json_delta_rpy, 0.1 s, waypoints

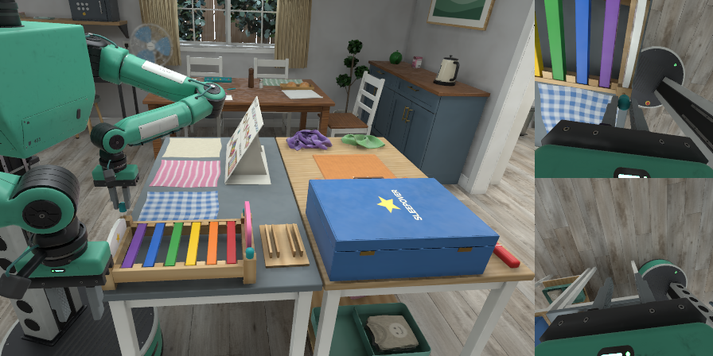R 520 -442 239, 0 -1 -100, -95 -32 1, 40. L 294 -11 136, 0 1 -100, -95 -31 -1, 22. Base. Camera 872 -750 688, -17 87 -47, 98 21 4

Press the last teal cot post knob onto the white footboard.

{"right": {"position": {"x": -0.2, "y": -0.2, "z": 0.4}}, "left": {"position": {"x": -0.4, "y": 2.0, "z": -6.0}, "rotation": {"roll": 0.3, "pitch": 0.8, "yaw": 0.0}, "grip": 0.00}, "base": {"forward": 0.3, "left": -0.7, "turn_left": 0.0}}
